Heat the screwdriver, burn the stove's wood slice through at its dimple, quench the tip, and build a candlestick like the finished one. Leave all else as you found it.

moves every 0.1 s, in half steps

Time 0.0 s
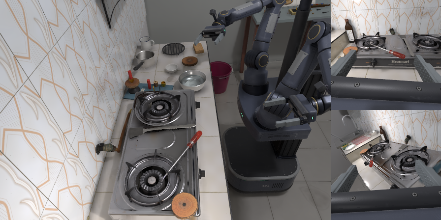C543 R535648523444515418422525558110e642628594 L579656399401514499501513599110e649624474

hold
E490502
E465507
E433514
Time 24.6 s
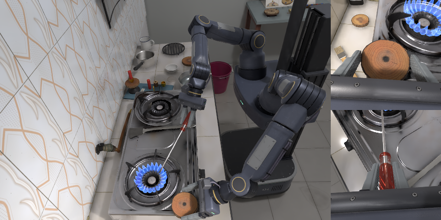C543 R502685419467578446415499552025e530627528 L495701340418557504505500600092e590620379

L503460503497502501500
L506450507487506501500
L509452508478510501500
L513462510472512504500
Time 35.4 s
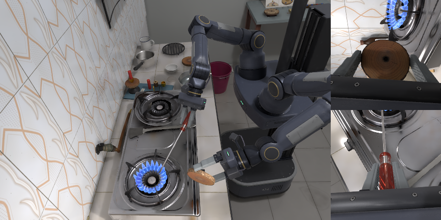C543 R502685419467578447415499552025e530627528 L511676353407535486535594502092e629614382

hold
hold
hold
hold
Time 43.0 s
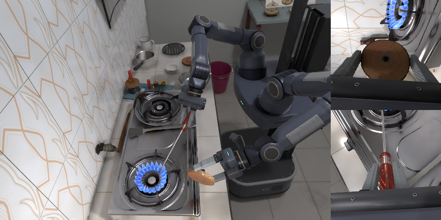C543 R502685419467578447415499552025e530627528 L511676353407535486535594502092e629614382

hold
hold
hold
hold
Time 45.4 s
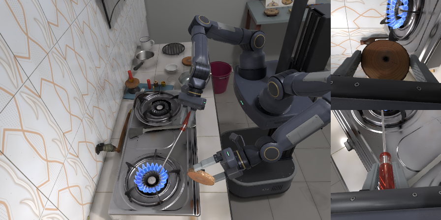C543 R502685419467578447415499552025e530627528 L511676353407535486535594502092e629614382

hold
hold
hold
hold
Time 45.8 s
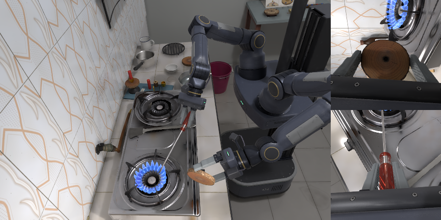C543 R502685419467578447415499552025e530627528 L511676353407535486535594502092e629614382

hold
hold
hold
hold
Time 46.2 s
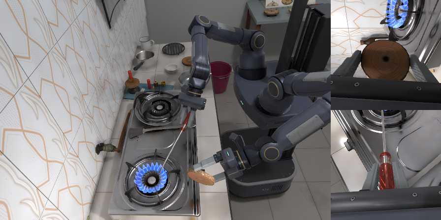C543 R502685419467578447415499552025e530627528 L511676353407535486535594502092e629614382

hold
hold
hold
hold
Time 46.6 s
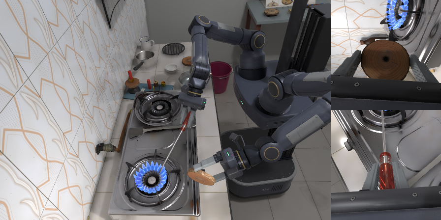C543 R502685419467578447415499552025e530627528 L511676353407535486535594502092e629614382

hold
hold
hold
hold
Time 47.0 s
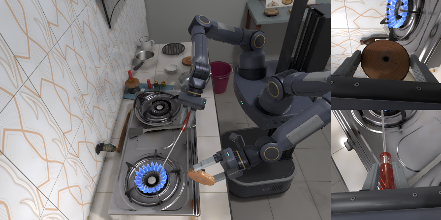C543 R502685419467578447415499552025e530627528 L511676353407535486535594502092e629614382

hold
hold
hold
hold
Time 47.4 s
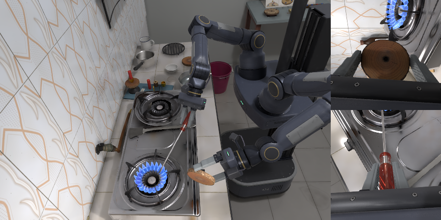C543 R502685419467578447415499552025e530627528 L511676353407535486535594502092e629614382

hold
hold
hold
hold
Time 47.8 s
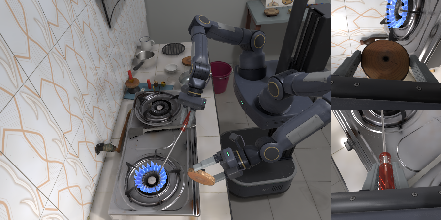C543 R502685419467578447415499552025e530627528 L511676353407535486535594502092e629614382

hold
hold
hold
hold
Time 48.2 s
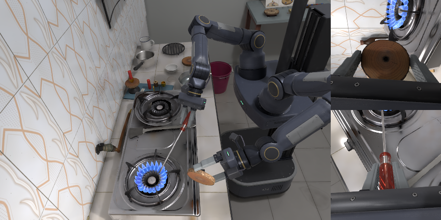C543 R502685419467578447415499552025e530627528 L511676353407535486535594502092e629614382

hold
hold
hold
hold
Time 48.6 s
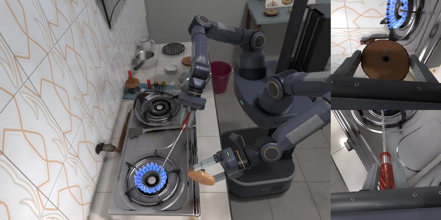C543 R502685419467578447415499552025e530627528 L511676353407535486535594502092e629614382

hold
R509484510
R516466520
R532448527498498499500
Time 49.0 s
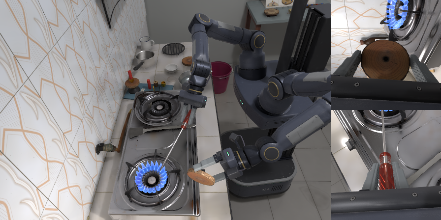C543 R504682421467578446415500552025e531625530 L511676353407535486535594502092e629614382

R550438526497496501500
R571446506497496503500
R585460488495494502500
R594468479495492502500
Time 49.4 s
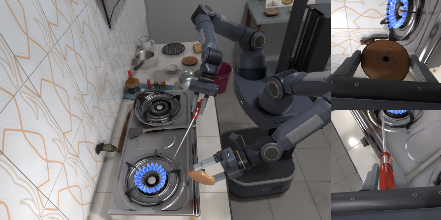C543 R518671423468576443413500549025e535616534 L511675353407535486535594502092e629614382

R596468480494492504500e522476483
R592470478494492504500
R583472472495492502500
R551482461496494500500
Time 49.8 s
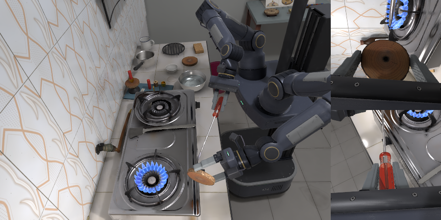C543 R538665417470573439410500544025e540611529 L511675353407535486535594502092e629614382

R518494453497496501500
R495504455
R490502467
R493500486 L503496503
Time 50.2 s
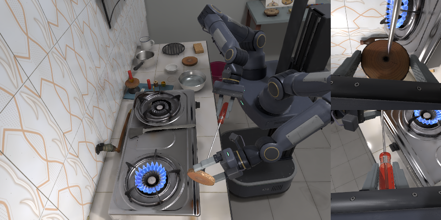C543 R538665407471572438409500542025e541613521 L511676352407535486535594502092e629614382

R499498497
hold
hold
R497500497
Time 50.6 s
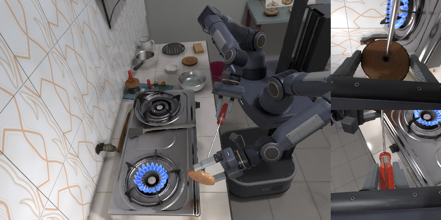C543 R538665407471572437409500542025e541614520 L511675353407535486535594502092e629613382

R495500491
R494500489
R494500489
R494500489
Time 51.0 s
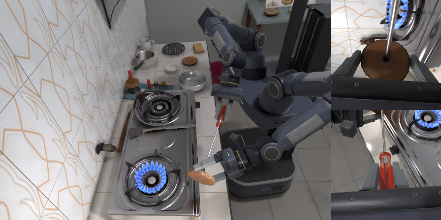C543 R536666404471572438409500542025e541615518 L511675353407535486535594502092e629614382

R496500490
R499498493
hold
hold
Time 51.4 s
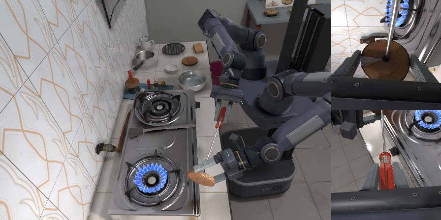C543 R536666403471573438409500542025e541616517 L511676352407535485535594502092e629614382

hold
hold
hold
hold
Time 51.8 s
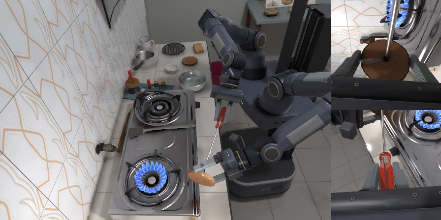C543 R536666403471573438409500542025e541616517 L511675352407535485535594502092e629614382

hold
hold
hold
hold
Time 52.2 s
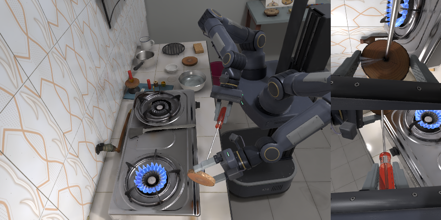C543 R536666403471573438409500542025e541616517 L511675352407535485535594502092e629614382

hold
hold
hold
hold
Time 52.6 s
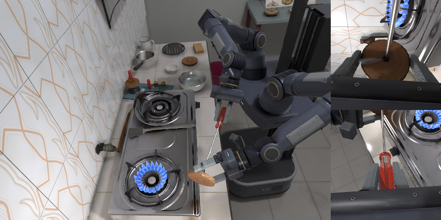C543 R536666403471573438409500542025e541616517 L511675352407535485535594502092e629614382

hold
hold
hold
hold
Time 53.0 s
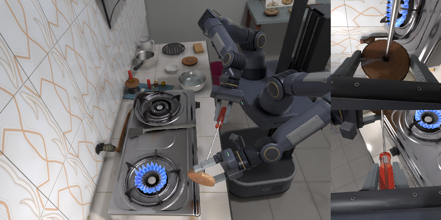C543 R536666403471573438409500542025e541616517 L511675352407535485535594502092e629614382

hold
hold
hold
hold
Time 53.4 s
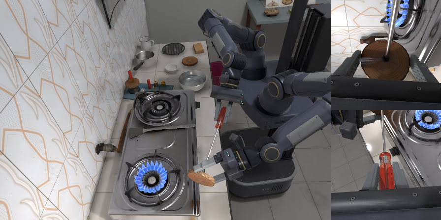C543 R536666403471573438409500542025e541616517 L511675352407535485535594502092e629614382

hold
hold
hold
hold
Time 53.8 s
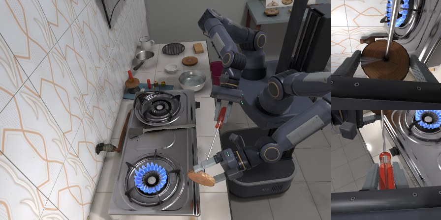C543 R536666403471573438409500542025e541616517 L511675352407535485535594502092e629614382

hold
hold
hold
hold
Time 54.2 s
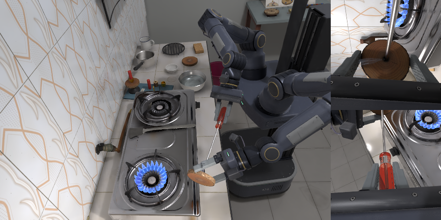C543 R536666403471573438409500542025e541616517 L511675352407535485535594502092e629614382

hold
hold
hold
hold
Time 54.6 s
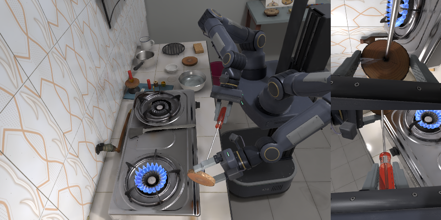C543 R536666403471573438409500542025e541616517 L511675352407535485535594502092e629614382

hold
hold
hold
hold
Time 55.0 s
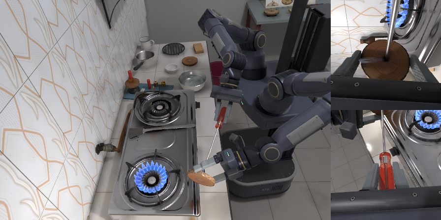C543 R536666403471573438409500542025e541616517 L511675352407535485535594502092e629614382

hold
hold
hold
hold
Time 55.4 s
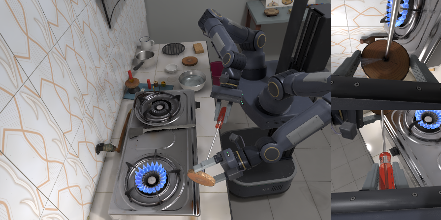C543 R536666403471573438409500542025e541616517 L511675352407535485535594502092e629614382

hold
hold
hold
hold
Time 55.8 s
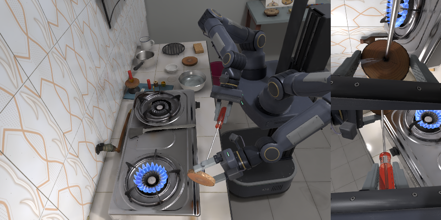C543 R536666403471573438409500542025e541616517 L511675352407535485535594502092e629614382

hold
hold
hold
hold
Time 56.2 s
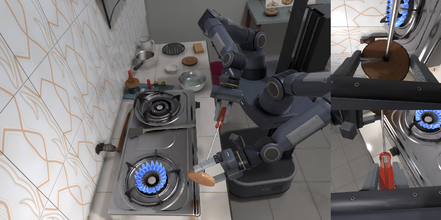C543 R536666403471573438409500542025e541616517 L511675352407535485535594502092e629614382

hold
hold
hold
hold
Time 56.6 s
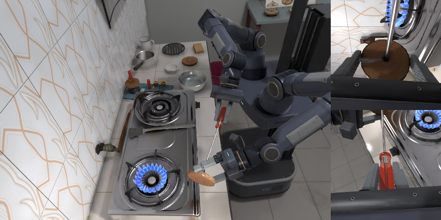C543 R536666403471573438409500542025e541616517 L511675352407535485535594502092e629614382

hold
hold
hold
hold
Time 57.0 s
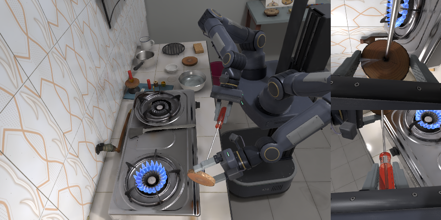C543 R536666403471573438409500542025e541616517 L511675352407535485535594502092e629614382

hold
R508496517497502501500
R516492535
R515492552
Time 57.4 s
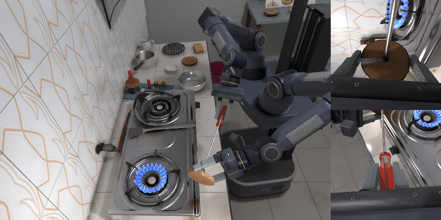C543 R537665406470572437410500543025e541614520 L511675353407535486535594502092e629614382

R503496560503502499500
R465508557505506498500
R429522546505508498500
R409528540505508498500
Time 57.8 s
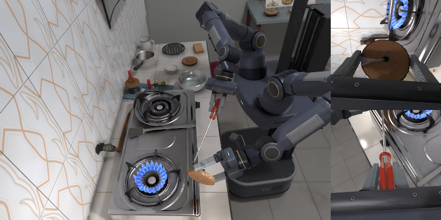C543 R530667417469574440411500546025e539613529 L511675353407535486535594502092e629614382

R404528537506508496500
R411530532505508498500
R418536524505508498500e473540508
R437540506
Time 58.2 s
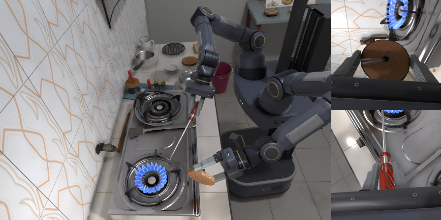C543 R510675424467577446414500551025e533620533 L511675353407535486535594502092e629614382

R457544488500502500500
R476540479
R486532481
R496516490
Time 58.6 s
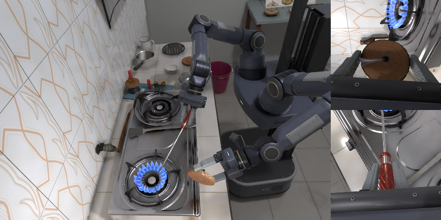C543 R503684420467578446415500552025e530627529 L511675353407535486535594502092e629613382

hold
hold
R501498503
hold
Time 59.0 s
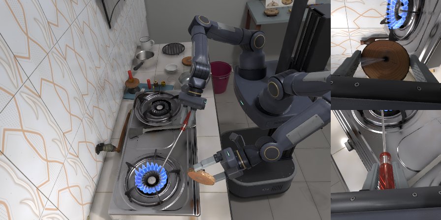C543 R503685419467578446415500552025e530627528 L511675353407535486535594502092e629613382

hold
hold
hold
hold
